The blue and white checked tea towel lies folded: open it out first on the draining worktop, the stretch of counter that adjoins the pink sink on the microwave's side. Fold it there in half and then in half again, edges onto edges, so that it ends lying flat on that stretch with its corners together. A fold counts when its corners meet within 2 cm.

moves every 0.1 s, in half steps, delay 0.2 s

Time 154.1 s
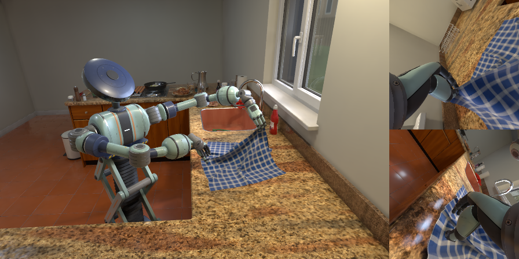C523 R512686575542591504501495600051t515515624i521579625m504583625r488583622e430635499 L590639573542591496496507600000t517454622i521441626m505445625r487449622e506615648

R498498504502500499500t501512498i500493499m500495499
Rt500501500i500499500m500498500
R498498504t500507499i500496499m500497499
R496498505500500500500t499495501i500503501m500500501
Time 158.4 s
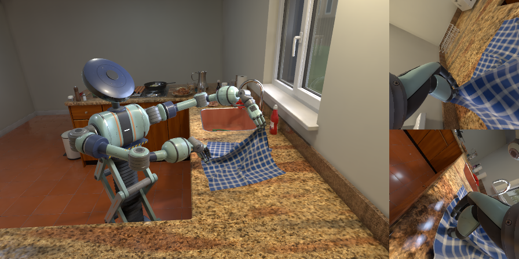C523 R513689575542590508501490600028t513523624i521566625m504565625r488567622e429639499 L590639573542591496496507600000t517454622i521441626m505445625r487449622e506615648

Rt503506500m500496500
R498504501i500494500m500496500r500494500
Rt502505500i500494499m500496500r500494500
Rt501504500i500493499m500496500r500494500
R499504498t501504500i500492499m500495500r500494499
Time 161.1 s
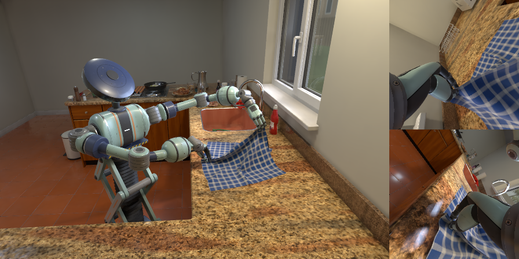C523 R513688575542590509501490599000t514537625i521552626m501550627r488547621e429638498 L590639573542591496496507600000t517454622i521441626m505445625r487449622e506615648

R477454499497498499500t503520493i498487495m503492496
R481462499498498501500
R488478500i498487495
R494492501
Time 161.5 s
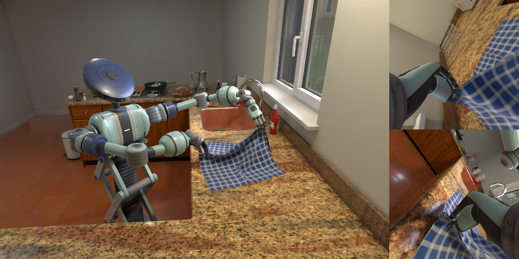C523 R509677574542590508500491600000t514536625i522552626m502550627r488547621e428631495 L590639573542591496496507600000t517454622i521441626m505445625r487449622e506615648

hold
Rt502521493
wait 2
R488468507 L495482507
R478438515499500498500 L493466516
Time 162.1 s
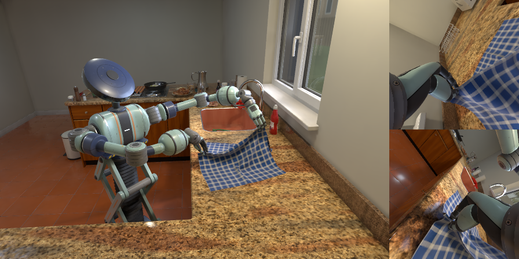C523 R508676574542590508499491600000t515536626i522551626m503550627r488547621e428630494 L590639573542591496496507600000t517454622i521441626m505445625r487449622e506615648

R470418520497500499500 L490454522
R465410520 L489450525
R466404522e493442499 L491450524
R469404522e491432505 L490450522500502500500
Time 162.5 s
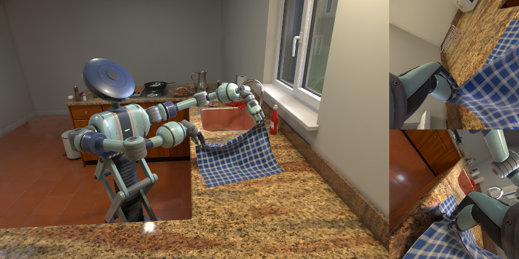C523 R504665576542590507499492600000t515536626i522551626m503550627r488547621e428622493 L590633575542591496496507600000t517454622i521441626m505445625r487449622e506613648

R472404523e487424510 L491452524
R471404526499500498500e483422514 L490452527
R471406530e482430522 L489456529
R475406533e484436528 L488456532
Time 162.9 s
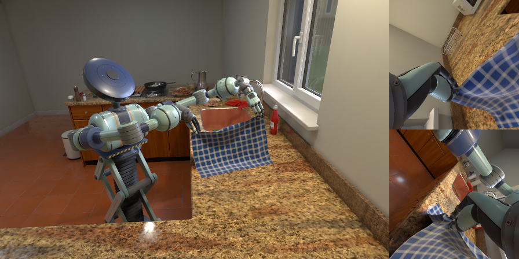C523 R497642581542590507499493600000t515536626i522551626m503550627r488547621e425603494 L588621581542591495497507600000t517454622i521441626m505445625r487449622e505610649

R479406535e482440533 L488458532
R481408536e481442539 L490460531
R482420533e484456537 L491468528
R485436527 L491474524
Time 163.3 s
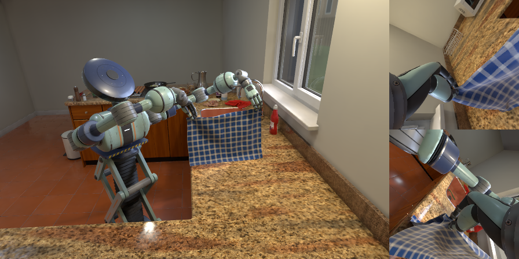C523 R492622588542590506499494600000t515536626i522551626m503550627r488547621e419584501 L587612587542590495497507600000t517454622i521441626m505445625r487449622e504607649

R491464517 L492484514
hold
hold
hold
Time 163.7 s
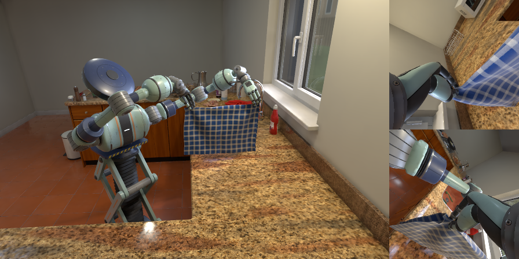C523 R490611593542590506499494600000t515536626i522551626m503550627r488547621e415575509 L586607591542590495497507600000t517454622i521441626m505445625r487449622e504606649

hold
hold
hold
R497498502 L494498501
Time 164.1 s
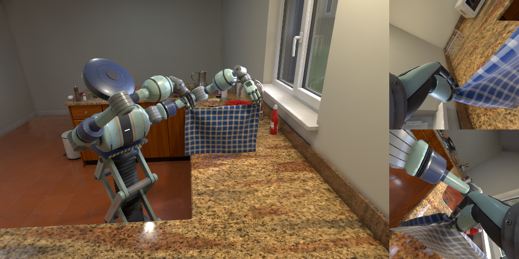C523 R490611592542591506499494600000t515536626i522551626m503550627r488547621e415575509 L586607591542591495497507600000t517454622i521441626m505445625r487449622e504605649

hold
hold
hold
hold
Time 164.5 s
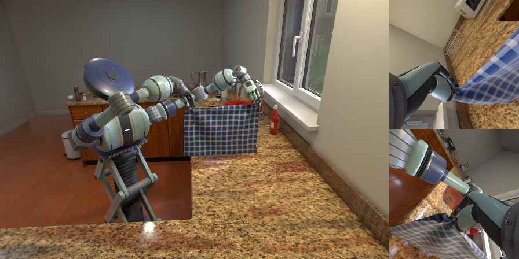C523 R490611592542591506499494600000t515536626i522551626m503550627r488547621e415575509 L586607591542591495497507600000t517454622i521441626m505445625r487449622e504606650

hold
hold
hold
hold
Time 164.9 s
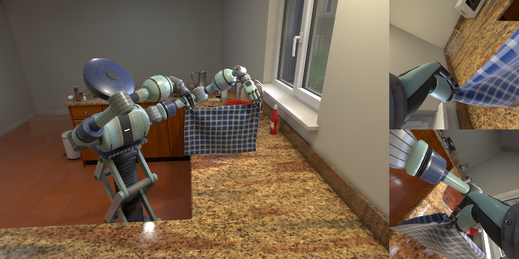C523 R490611592542590506499494600000t515536626i522551626m503550627r488547621e415575509 L585607591542591495497507600000t517454622i521441626m505445625r487449622e504606650

hold
hold
hold
hold
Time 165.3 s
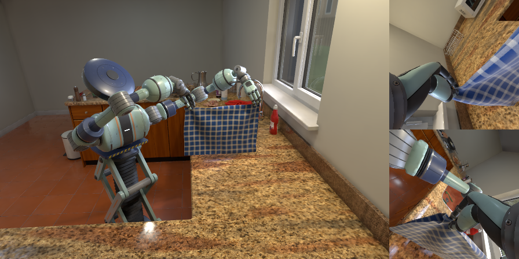C523 R490611592542590506499494600000t515536626i522551626m503550627r488547621e415575509 L586607591542591495497507600000t517454622i521441626m505445625r487449622e504606650

hold
hold
hold
hold
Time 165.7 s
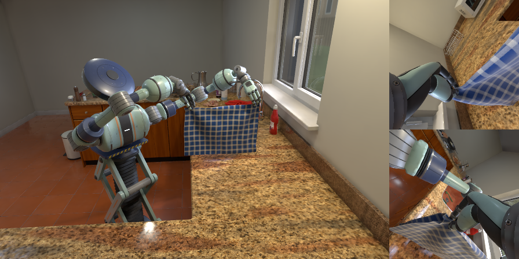C523 R490611592542590506499494600000t515536626i522551626m503550627r488547621e415575509 L586607591542591495497507600000t517454622i521441626m505445625r487449622e504606650

hold
hold
hold
hold
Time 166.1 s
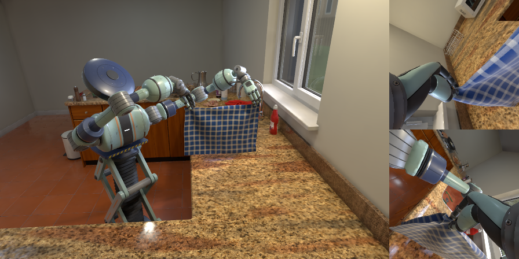C523 R490611592542590506499494600000t515536626i522551626m503550627r488547621e415575509 L586607591542591495497507600000t517454622i521441626m505445625r487449622e504606650

hold
hold
hold
hold
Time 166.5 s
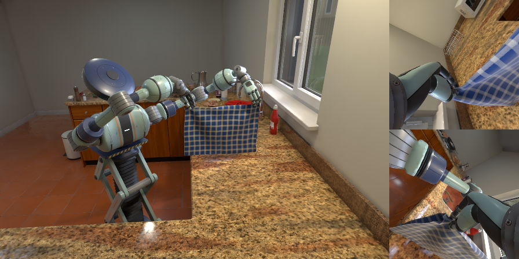C523 R490611592542590506499494600000t515536626i522551626m503550627r488547621e415575509 L586607591542591495497507600000t517454622i521441626m505445625r487449622e504606650

R513504511500504500500 L513502495500504500500
R530508517500508500500 L529508486500508500500
R535518512500508500500 L531522478500508500500
R527528499499508498500 L524530473
R511534482502506499500 L510532465499502498500
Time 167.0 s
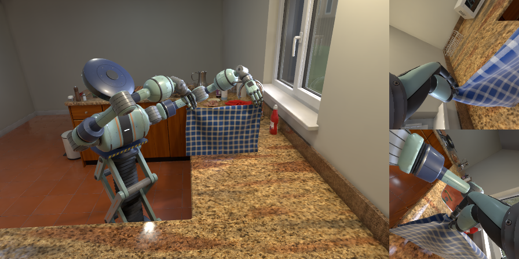C523 R493612594542591505502494600000t515536626i522551626m503550627r488547621e417576512 L589608589542591494500507600000t517454622i521441626m505445625r487449622e505604645

R498532464 L497532458501502497500
R493530451503502498500 L490532450501500497500
R493532447504500500500 L491530443e512504461
R492534442507500501500 L491532440498500497500e513502463
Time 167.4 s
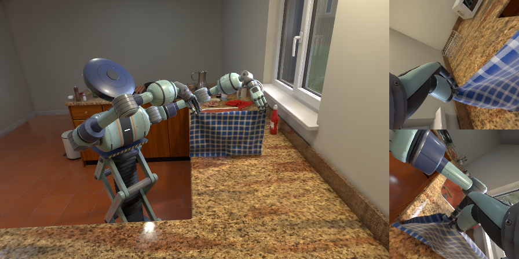C523 R498619590542591504506493600000t514536626i522551626m503550627r488547621e418578510 L593615581542590493503507600000t517454622i521441626m505445625r487449622e508606640

R492536438510500501500 L492534438
R491538436510500501500 L491540436
R492544433513500502500 L489544433501500497500
R491548432513500502500 L488548431
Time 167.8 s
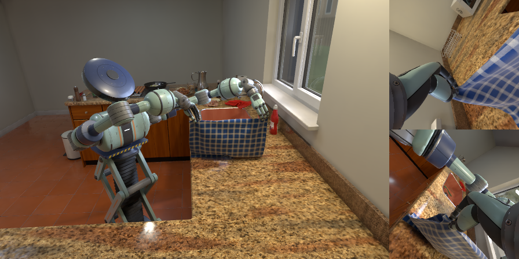C523 R497625579543590508506488599000t514536626i522551626m503551627r488547621e416583495 L592622570544590493503507600000t517454622i522441626m505445625r487449622e509607638

R491552432513498502500 L489554433499500498500
R492556433515498503500 L492560433498500497500
R493562435515498503500 L492564433
R493564435514498504500 L490566434e515518429
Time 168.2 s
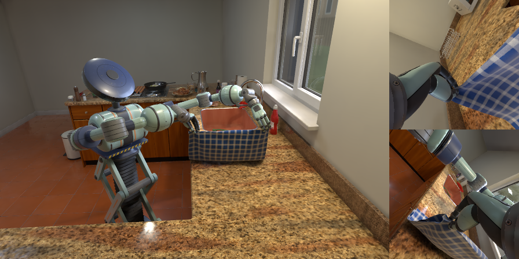C523 R496637562541589518506477597000t514536626i522551626m503551627r488547621e413596479 L591634552545589493502506600000t517454622i522441626m505445625r487449622e511611633

R493562435514498504500 L488564435e513518426
R492562433515498503500 L488562435499500498500e513524421
R490562434515498503500 L490564434501500497500e508528417
R493562435514500504500 L490564434
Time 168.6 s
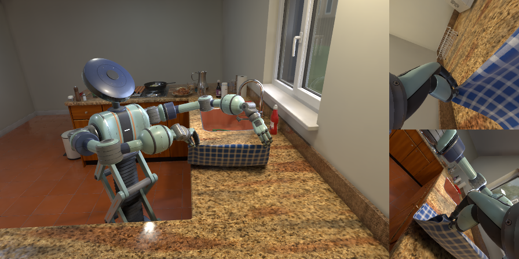C523 R495651548539587529505466594000t514536626i522551626m503551627r488547621e408615467 L590649537546589493502507600000t517454622i522441626m505445625r487449622e513614625

R493564435514500504500 L488564435499500498500
R493562435514498501500 L489564437498500497500
R492562433514498501500 L489564437
R492560433515498503500 L487564436
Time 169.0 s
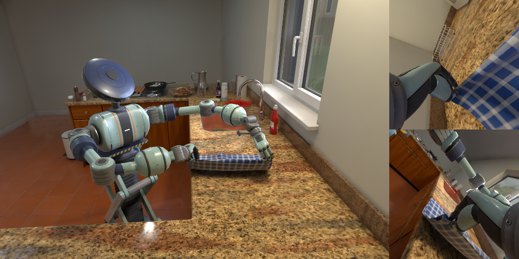C523 R494665533537584540505455589000t514536626i522551626m503551627r488547621e402633461 L589664522546588493502507600000t517454622i522441626m505445625r487449622e514619613

R492558438514498504500 L487560441501500497500
R494550453510500501500 L489550456
R496538472505500501500 L488536475
R496530489 L491526492
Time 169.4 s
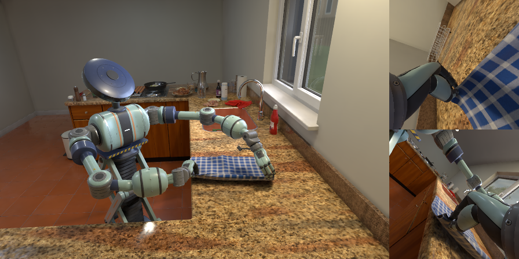C523 R493678518535579550505445584000t514536626i522551626m503551627r488547621e397647460 L588678507548588493503507600000t517454622i522441626m505445625r487449622e514627598

R496524498 L491520500
R497514502 L491512505
R497502502
hold
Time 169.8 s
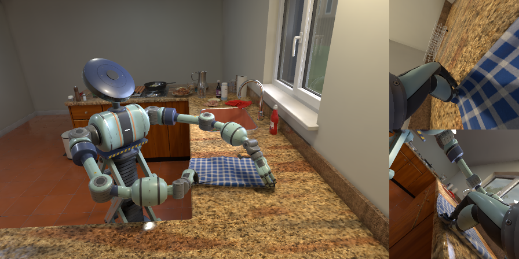C523 R493686514534578552505443582000t514536626i522551626m503551627r488547621e397652461 L588686502548588493503507600000t517454622i522441626m505445625r487449622e512632592

L490492506
hold
R497494506 L492488509
R498474522495500499500 L492468523e498488485
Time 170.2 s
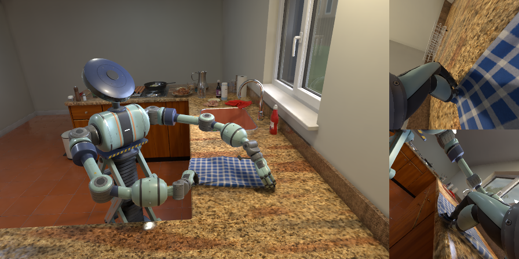C523 R493687514534578552505443582000t514536626i522551626m503551627r488547621e397652461 L588687502548588493503507600000t517454622i522441626m505445625r487449622e512633592

R499450539487502498500 L493444541
R500430553483502498500 L498420557t500492496i499511496m500504498
R500424560483502498500 L498414565500500500500t500489495i499513495m500505498
R502420564482502497500 L500412564t501486493i499514494m500506497
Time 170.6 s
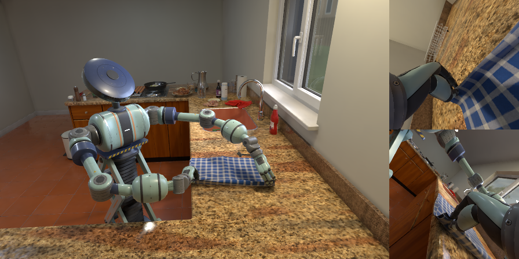C523 R493683516535580550505445584000t514536626i522551626m503551627r488547621e397647460 L588684505548588493503506600000t517454622i522441626m505445625r487449622e513627597

R501422562482502497500 L499414563499500503500t501483492i498516494m500506497
R502420564482502497500 L499416563t501480490i498518493m500507497
R503422565482502497500 L501418566t502477488i498519492m500508496e498472513
R502424568482502497500 L501420571501500502500
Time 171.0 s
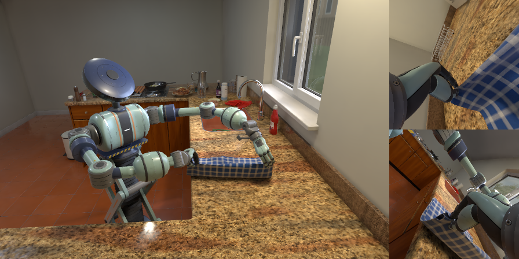C523 R494667529537585538505457590000t514536626i522551626m503551627r488547621e401631460 L589666518548587493503507600000t517454621i522442626m504446625r487449622e515620611

R501426571483502498500 L500420573i499520491
R500426573485502497500 L501424575
R501428575485500497500 L502428577501500502500t503477488
R502430577485500495500 L501432578
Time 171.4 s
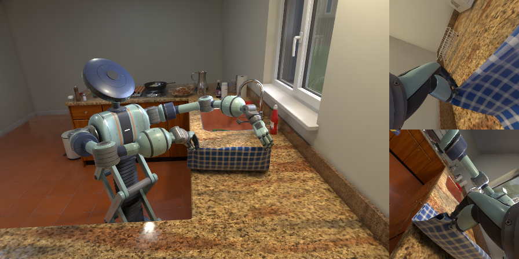C523 R495649544539589524506472596000t514536626i522551626m503551627r488547621e407611467 L590646534547588492503507600000t516454622i520441626m503447625r487449622e513613622

R502430580485502495500 L500432581499500503500
R502432580486502496500 L500432581t502480490i499519493m501507497r500501500
R502432580486500496500 L500432581501498502500t501487495i499514495m501505498
R501436578486500496500 L501438578502498503500t500491497i499512496m501504499e497472483
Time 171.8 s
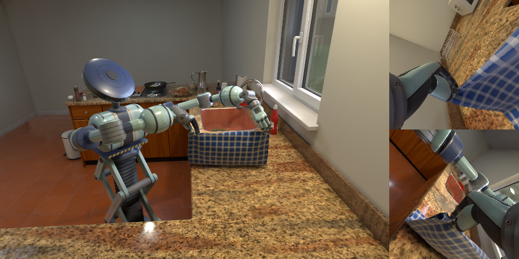C523 R496634560542590513506483598000t514536626i522551626m503550627r488547621e412592481 L591631551545589492503507600000t517454622i521441626m503447625r487449622e511610632

R500442573489500497500 L500442573t499492497i498511496e499470478
R500450569493500495500 L498450570501500502500e501476477
R500458564494500494500 L498460565
R501460562495500496500 L499464563501500502500i499512496
